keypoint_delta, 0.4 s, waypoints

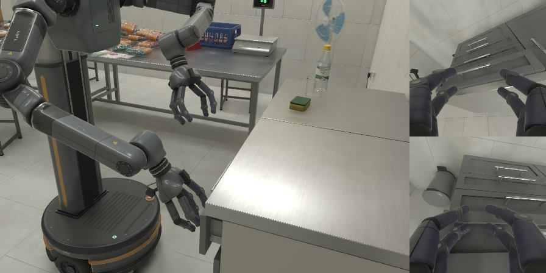R 0 661 809, 58 80 -13, 22 -1 97, 30, tips 22 -24 176, 22 25 176, -22 24 176, -22 -25 176. L -13 470 1141, 36 85 -39, 73 0 68, 89, tips 22 54 176, 22 -55 176, -22 -55 176, -22 55 176. Camera 670, 1 44 90, 100 -3 0

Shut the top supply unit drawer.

R531501489501498494503498502t500500500i500500500m500500501r500500500 L499501501498500497506499502t500500499i500500500m500500500r500499500
